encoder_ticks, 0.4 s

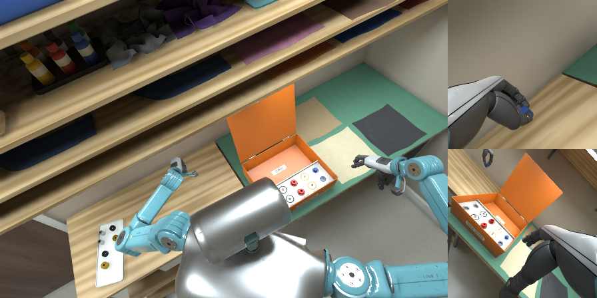R joints 88 77 -73 106 105 -64 -24, 471 -327 263, 0 0 -100, 63 78 0, 96, tips 15 -12 123, 21 106 124, 4 106 125. L joints -18 50 22 139 20 -83 65, 386 434 155, 21 -1 -98, -75 -65 -15, 10, tips 14 -33 124, 21 -57 125, 4 -57 125. Torso joints 306. Base. Camera -56 -77 1178, 48 29 -83, 29 -94 -16
3052,2919,1213,3254,3240,1321,1773,96,15,-12,123,21,106,124,4,106,125,1839,2614,2295,3632,2274,1101,2789,10,14,-33,124,21,-57,125,4,-57,125,306,0,0,2048

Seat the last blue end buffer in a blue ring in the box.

3052,2919,1212,3254,3241,1321,1772,96,15,-12,123,21,106,124,4,106,125,2083,2649,2020,3637,2271,1058,2796,0,16,-52,118,20,-46,120,4,-51,123,307,0,0,2048
